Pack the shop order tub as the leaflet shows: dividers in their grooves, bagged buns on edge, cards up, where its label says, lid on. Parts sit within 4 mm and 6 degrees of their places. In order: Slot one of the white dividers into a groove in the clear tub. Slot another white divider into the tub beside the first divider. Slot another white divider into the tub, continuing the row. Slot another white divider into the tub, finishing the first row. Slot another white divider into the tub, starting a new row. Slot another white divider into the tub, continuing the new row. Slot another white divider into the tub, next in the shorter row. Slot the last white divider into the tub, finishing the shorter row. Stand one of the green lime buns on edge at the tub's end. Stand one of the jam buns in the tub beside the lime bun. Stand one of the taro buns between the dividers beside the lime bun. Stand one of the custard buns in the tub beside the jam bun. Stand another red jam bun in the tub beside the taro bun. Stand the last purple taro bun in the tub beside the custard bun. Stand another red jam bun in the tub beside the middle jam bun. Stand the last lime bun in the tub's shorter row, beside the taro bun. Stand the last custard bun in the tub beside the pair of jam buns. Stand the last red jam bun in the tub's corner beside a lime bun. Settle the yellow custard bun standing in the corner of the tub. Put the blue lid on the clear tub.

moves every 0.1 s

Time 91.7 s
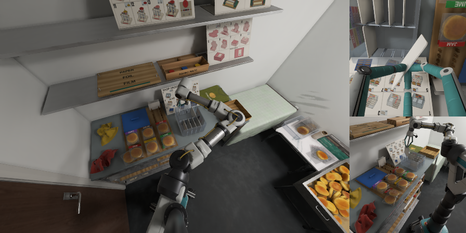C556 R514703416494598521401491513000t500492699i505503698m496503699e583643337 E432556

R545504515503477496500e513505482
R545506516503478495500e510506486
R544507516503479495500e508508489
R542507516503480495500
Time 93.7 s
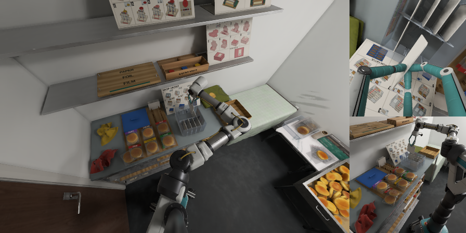C556 R538707426493597523404499472000t500492699i505503698m496503699e589645328 E432556

R495513505492497496500
R495519505491497496500
R496527504494497497500
R497533503
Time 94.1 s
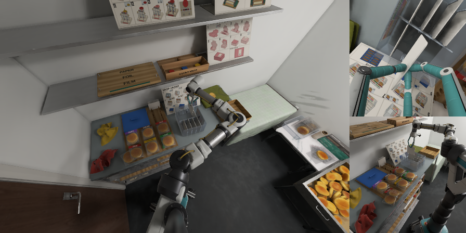C556 R537714427496599513405500469000t500492699i505503698m496503699e584645335 E432556

R498532502
R498527500500500500500
R499523499e496508507
R499522499e498509504
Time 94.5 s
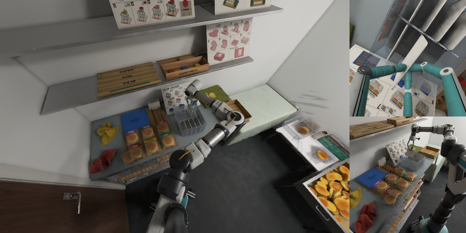C556 R537723427497599512405501468000t500492699i505503698m496503699e583646337 E432556

R499526499
R499531499
R499536498
R499537498
